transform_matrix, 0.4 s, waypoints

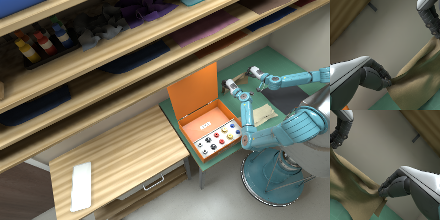R 582 -86 118, 64 -2 -77, 77 -2 64, 0, tips 14 42 126, 22 47 125, 1 49 127. L 587 106 118, 64 -1 -77, -77 2 -64, 0, tips 16 -42 124, 23 -55 126, 5 -52 124. Base. Camera -42 746 1178, 54 -14 -83, -47 -87 -16
right matrix: 0.029 0.770 0.637 0.582 1.000 -0.022 -0.019 -0.086 -0.001 0.637 -0.771 0.118; gripper: 0.000; thumb: 0.014 0.042 0.126; index: 0.022 0.047 0.125; middle: 0.001 0.049 0.127
left matrix: -0.021 -0.772 0.635 0.587 -1.000 0.019 -0.010 0.106 -0.005 -0.635 -0.772 0.118; gripper: 0.000; thumb: 0.016 -0.042 0.124; index: 0.023 -0.055 0.126; middle: 0.005 -0.052 0.124
base: 0.000 0.000 0.000

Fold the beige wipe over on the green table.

right matrix: 0.026 0.786 0.618 0.553 1.000 -0.021 -0.016 -0.086 0.000 0.618 -0.786 0.113; thumb: 0.018 0.070 0.114; index: 0.019 0.032 0.117; middle: 0.005 0.039 0.121
left matrix: -0.021 -0.791 0.611 0.558 -1.000 0.020 -0.009 0.106 -0.005 -0.611 -0.792 0.112; gripper: 0.001; thumb: 0.018 -0.066 0.113; index: 0.020 -0.038 0.118; middle: 0.005 -0.047 0.122
